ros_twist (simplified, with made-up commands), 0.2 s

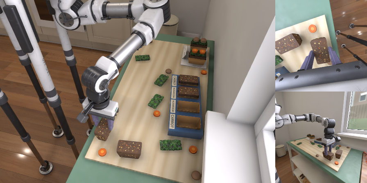R 404 -377 891, 0 0 -100, -96 27 0, 45. Base. Camera 547 -846 1545, -3 70 -71, 100 4 0

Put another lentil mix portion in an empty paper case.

twist: {linear: {x: 0.135, y: 0.051, z: 0.146}, angular: {x: 0.00, y: 0.00, z: -0.74}}
gripper: {position: 0.044}
cmd_vel: {linear: {x: 0.000, y: 0.000}, angular: {z: 0.00}}
